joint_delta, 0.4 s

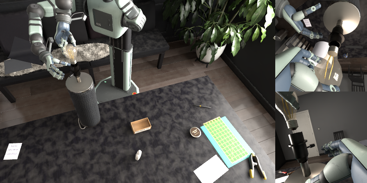R joints 99 28 74 78 -7 -21 -17, 599 65 474, -25 91 -34, 90 35 27, 81, tips 13 -11 103, 17 89 104, 3 90 105, -10 90 102. L joints 153 -10 39 64 65 -32 -129, 594 127 629, 56 79 -26, -40 53 74, 38, tips 13 -5 104, 12 -75 105, 5 -38 53, -8 -36 47. Torso joints 826. Camera 1054 625 1200, -56 -20 -81, -42 90 7

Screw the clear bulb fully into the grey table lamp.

Rt500500500i500501500m500500500r500500500 L499501503506500504504485t501488500i501513500m500500500r500500500
